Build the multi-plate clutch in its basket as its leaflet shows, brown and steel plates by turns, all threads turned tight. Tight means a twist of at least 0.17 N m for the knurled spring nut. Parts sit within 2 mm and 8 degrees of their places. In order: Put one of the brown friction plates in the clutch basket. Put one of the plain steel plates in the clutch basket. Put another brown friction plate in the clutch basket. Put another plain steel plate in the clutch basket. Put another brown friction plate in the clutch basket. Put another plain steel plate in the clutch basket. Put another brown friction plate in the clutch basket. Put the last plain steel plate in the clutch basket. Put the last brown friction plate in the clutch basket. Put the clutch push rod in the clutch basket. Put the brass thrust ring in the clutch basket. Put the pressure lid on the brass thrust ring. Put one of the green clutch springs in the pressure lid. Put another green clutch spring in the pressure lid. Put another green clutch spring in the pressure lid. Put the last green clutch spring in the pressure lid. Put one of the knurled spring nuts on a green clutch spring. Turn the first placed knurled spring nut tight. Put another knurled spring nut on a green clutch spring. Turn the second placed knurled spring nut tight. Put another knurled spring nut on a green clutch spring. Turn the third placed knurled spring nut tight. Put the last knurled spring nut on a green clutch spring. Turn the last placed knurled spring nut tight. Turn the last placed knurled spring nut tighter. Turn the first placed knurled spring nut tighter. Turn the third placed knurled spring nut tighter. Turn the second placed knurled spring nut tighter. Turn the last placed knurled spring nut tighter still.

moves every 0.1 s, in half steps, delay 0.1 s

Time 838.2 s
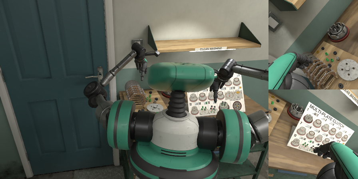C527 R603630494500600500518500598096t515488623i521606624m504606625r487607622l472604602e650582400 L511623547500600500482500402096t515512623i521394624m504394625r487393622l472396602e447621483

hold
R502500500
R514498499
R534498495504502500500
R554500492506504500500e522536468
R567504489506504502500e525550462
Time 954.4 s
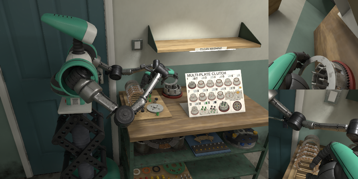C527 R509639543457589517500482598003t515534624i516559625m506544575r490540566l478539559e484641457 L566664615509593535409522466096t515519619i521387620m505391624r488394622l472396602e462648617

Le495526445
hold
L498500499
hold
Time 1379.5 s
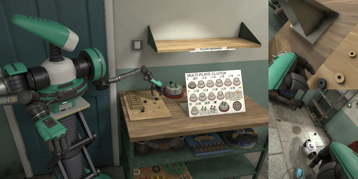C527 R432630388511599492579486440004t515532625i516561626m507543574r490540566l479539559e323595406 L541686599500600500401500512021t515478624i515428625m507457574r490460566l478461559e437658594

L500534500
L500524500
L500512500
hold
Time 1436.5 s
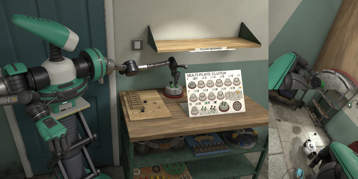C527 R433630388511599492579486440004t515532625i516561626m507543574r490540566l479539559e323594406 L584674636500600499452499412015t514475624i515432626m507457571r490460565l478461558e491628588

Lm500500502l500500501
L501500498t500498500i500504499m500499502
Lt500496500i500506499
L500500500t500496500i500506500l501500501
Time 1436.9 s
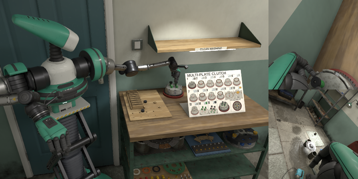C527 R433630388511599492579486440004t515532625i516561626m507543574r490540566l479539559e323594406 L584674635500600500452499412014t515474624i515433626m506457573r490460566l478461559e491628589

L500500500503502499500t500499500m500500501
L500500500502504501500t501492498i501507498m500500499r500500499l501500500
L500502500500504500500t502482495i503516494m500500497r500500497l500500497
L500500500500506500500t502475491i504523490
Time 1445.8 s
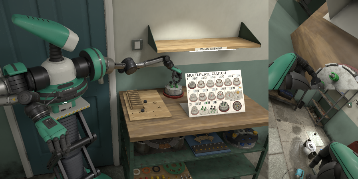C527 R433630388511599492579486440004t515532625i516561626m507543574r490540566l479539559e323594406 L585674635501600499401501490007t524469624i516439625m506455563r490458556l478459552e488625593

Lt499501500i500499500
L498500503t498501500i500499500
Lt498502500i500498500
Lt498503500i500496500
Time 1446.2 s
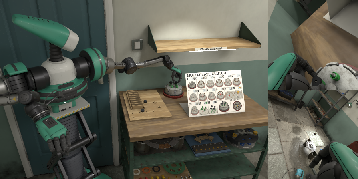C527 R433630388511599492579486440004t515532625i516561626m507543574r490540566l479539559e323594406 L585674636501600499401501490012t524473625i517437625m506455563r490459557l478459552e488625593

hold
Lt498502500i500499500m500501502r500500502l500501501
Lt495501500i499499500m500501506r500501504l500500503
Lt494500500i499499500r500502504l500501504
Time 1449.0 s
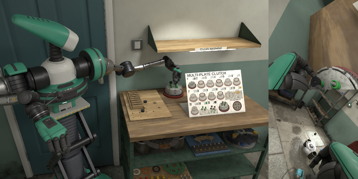C527 R432630388511599492579486440004t515532625i516561626m507543574r490540566l479539559e323594406 L585674635500600500413500450008t517471624i515438625m507456571r490460563l479461556e484631593

L501498503500540500500i505525489m500500497r500500497l500500498
L501498503500542500500t499470488m500500497r500500497l500500498
L501500503500542500500m500500497l500500498
L502498501500538500500m500500497r500499497l500499498
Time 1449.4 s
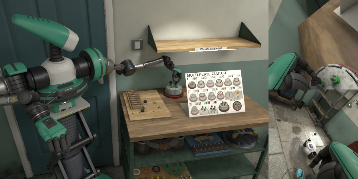C527 R432630388511599492579486440004t515532625i516561626m507543574r490540566l479539559e323594406 L584674635500600500404500472008t519471625i515439625m507456568r491460560l479460554e486629593

L500498500500524500500
Lt497470488m500499498l500499499
Lm500499498r499499499l500499499
hold
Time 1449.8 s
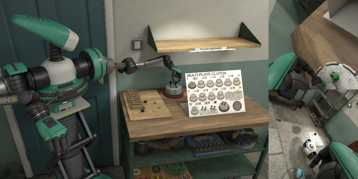C527 R433630388511599492579486440004t515532625i516561626m507543574r490540566l479539559e323594406 L584674635500600500401500489008t520470624i515439625m507455564r490459557l478459552e488625593

Lt496477492i503520492
Lt498492498i501507498r501500500
Lt500501500i500499500m500500501
Lt500501500i500499500
L500500500t500501500i500498500l500501501
Lt499501500i500498500
Lt499502500i500497500
Lt499502499i500499500
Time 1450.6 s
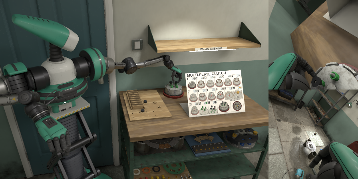C527 R433630388511599492579486440004t515532625i516561626m507543574r490540566l479539559e323594406 L585674635500600500401500490013t520473625i515436625m507455564r491459557l478459552e489625593

hold
Lt498501500i500499500m500501505r499500503l500500502
Lt497500500m499500506r499501504l500501503
Lt497500500i500498500r499501507
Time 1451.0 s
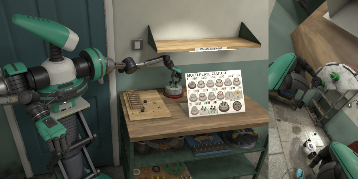C527 R433630388511599492579486440004t515532625i516561626m507543574r490540566l479539559e323594406 L585674635500600500401500490015t519475624i515434625m507456565r491459558l478459553e489625593

Lm499499503r500501505l501502503
Lt499500500m500500502r500500504l501501503
Lt499500500m500500502r500500502
L500500500500498500500t499499500m500501504r500500502l500499503
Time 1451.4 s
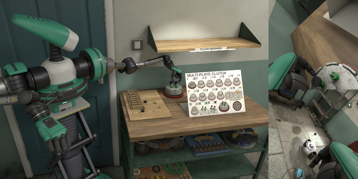C527 R433630388511599492579486440004t515532625i516561626m507543574r490540566l479539559e323594406 L584674635500600500401500490016t516475624i515432625m506456571r490460564l479462557e489625593

L500500500500482500500t499496500i500502500m500501503r500500501l500499502
L498500499501460498500t500499500i500500501
L498500499501428498500t500497500i500502500e478554494
L500500500500404500500t500501500i499500500
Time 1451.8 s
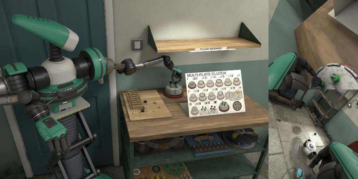C527 R433630388511599492579486440004t515532625i516561626m507543574r490540566l479539559e323594406 L584674635500600500403500476014t515473624i515432625m506457574r490460566l479461559e486628593

L503498499500390500500e524508468
L503498499503390499500
L502498501503424499500
hold
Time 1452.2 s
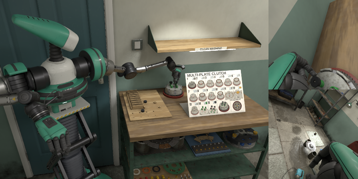C527 R432630388511599492579486440004t515532625i516561626m507543574r490540566l479539559e323594406 L585674635500600499444500417015t515474624i515432625m506457574r490460566l479461559e489632588

L496498502500494500500
hold
hold
L500500500499500502500t500498500i500502500
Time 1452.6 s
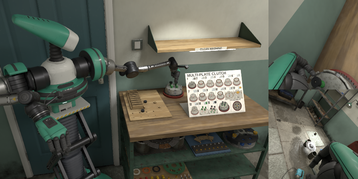C527 R433630388511599492579486440004t515532625i516561626m507543574r490540566l479539559e323594406 L584674636501600500456501410015t515474624i515432625m506457574r490460566l479461559e491630587

Lt500495500i500505500
hold
L500500500500504500500t500501500i500505500
L500500500500506500500i501506500
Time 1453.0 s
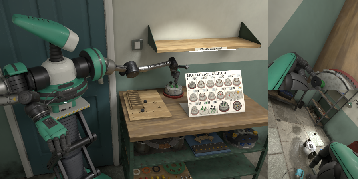C527 R433630388511599492579486440004t515532625i516561626m507543574r490540566l479539559e323594406 L584674635500600500456500410011t514472625i515436626m506457574r490460566l479461559e492629586

L500500500500506500500t501493499i501505499
L500502500500510500500t502482495i503515494m500500498r500500498l500500498
L500502500500518500500t503473491i504524489m500500497r500500497
L500500500500536500500t503471489i505526488m500500497r500500497l501500497
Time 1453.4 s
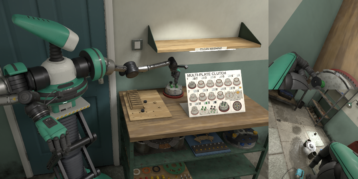C527 R433630388511599492579486440004t515532625i516561626m507543574r490540566l479539559e323594406 L584674636500600500451500413009t515472624i516438625m506457574r490460566l478460559e491630587

L500500500500552500500m500500497r500500497
L500500500500562500500m500500497r500500497l501499498
L503500499500560500500t499473490m500500497r500500497l500500498
L503498499500538500500t496473490m500500497r500500497l500500498
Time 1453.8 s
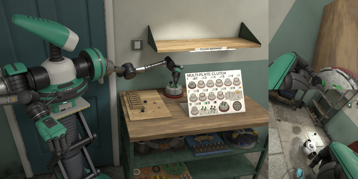C527 R432630388511599492579486440004t515532625i516561626m507543574r490540566l479539559e323594406 L584674636500600500425500433008t520470624i515438625m506456570r490460562l479460556e487634590

hold
Lt494473489m500500497r500499497l500499498
hold
L501500498500504500500t493473489m500500497l500499498
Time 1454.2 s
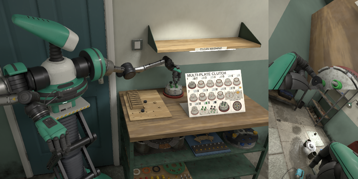C527 R433630388511599492579486440004t515532625i516561626m507543574r490540566l479539559e323594406 L584674636500600500416500447008t521470624i515439625m506456566r490460559l479460553e486634591

L501500498500520500500
L501500498500534500500i505527488m500499498r500499499l500499499
L503500499500528500500
hold
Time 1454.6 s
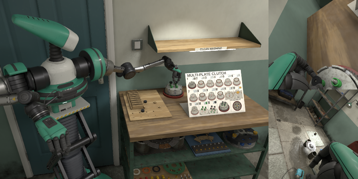C527 R432630388511599492579486440004t515532625i516561626m507543574r490540566l479539559e323594406 L584674636500600500410500457008t520470624i515438625m507456563r490459557l478459551e486633591

Lt492473489r499498499
L501500498
hold
hold
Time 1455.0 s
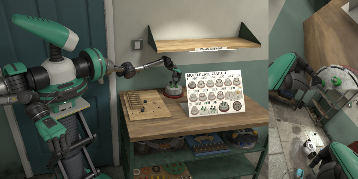C527 R432630388511599492579486440004t515532625i516561626m507543574r490540566l479539559e323594406 L584674636500600500408500462009t519470624i516438625m507455563r490457556l478458551e486632591

L501500498500518500500
L501500498500530500500
L503500499500524500500t492473489
hold
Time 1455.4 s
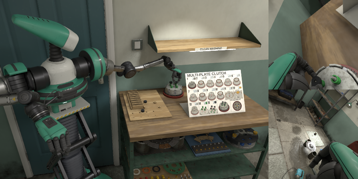C527 R432630388511599492579486440004t515532625i516561626m507543574r490540566l479539559e323594406 L584674635500600501404500472009t519470624i516438625m507455563r490457556l478458551e487631591

hold
hold
L500500500499516502500
L501500498499530502500t491472489
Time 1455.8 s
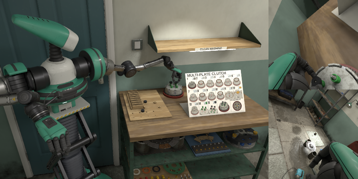C527 R432630388511599492579486440004t515532625i516561626m507543574r490540566l479539559e323594406 L584674635500600501403500475009t519471624i516439625m507455563r490457556l478458551e487630591

L501500498500524500500
hold
hold
Lt496479493i504521492
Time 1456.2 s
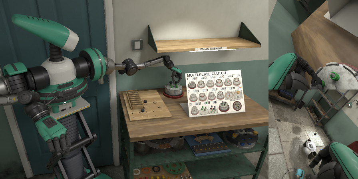C527 R432630388511599492579486440004t515532625i516561626m507543574r490540566l479539559e323594406 L585674635500600500401500489009t518471624i516438625m507455563r490457556l478458551e489626591

Lt497493498i501508498
Lt500501500i499499500
Lt501501500i498497500
Lt501501500i499497500
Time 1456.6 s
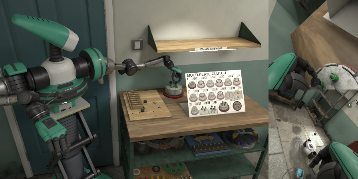C527 R432630388511599492579486440004t515532625i516561626m507543574r490540566l479539559e323594406 L585674635500600500401500489010t517472624i517439625m507455563r490457556l478458551e489627591

Lt500501500i499497500
Lt499503500i499496500
hold
Lm500500501r500501501l500500501
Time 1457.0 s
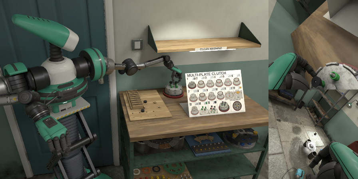C527 R433630388511599492579486440004t515532625i516561626m507543574r490540566l479539559e323594406 L585674635500600500401500489015t518475625i516434625m507455563r490457556l478458551e489626591

Lt499500500m500501505r500502504l501502503
Lt498499500m500501506r500501503l501503504
Li500499500m500500506r500501506l500501504
Lm500500502l500500503
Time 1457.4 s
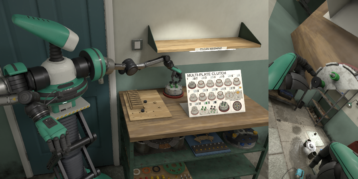C527 R433630388511599492579486440004t515532625i516561626m507543574r490540566l479539559e323594406 L585674635500600501401500489017t517476625i515432625m507456567r490459559l478460554e489626591

Lm500500502l500500503
Lm500500502r500500502
L500500500500498500500t500498500m500500505r500501503l501501503
L500498500500482500500t499499500m500500502r500500502l501500501
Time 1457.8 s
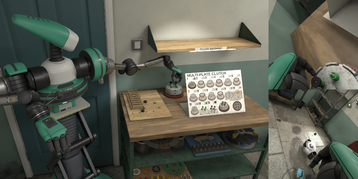C527 R433630388511599492579486440004t515532625i516561626m507543574r490540566l479539559e323594406 L585674635500600500401500489016t516475625i515431625m507456571r490459564l478461558e489626591

L500498500498458499500m500500502l501500501
L498500499500426500500i500501500r500500501e490550485
L498500499500400500500
L501498498500386500500
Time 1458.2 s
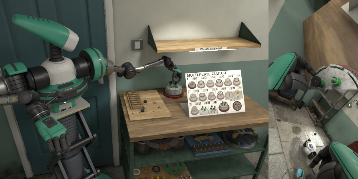C527 R432630388511599492579486440004t515532625i516561626m507543574r490540566l479539559e323594406 L584674635499600500412499453015t515475625i515432625m507457573r490460566l479461559e487633590

L503498499501392498500
L501496503503430499500
L500496504502472501500
hold
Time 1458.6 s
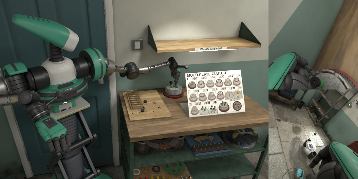C527 R433630388511599492579486440004t515532625i516561626m507543574r490540566l479539559e323594406 L585674635500600500456500410015t515474625i515432625m507457574r490460566l479461560e492631585

hold
L498500499t500496500i499502500
L498500499501500498500t500494500i500505500
L500500500501502498500t500494500
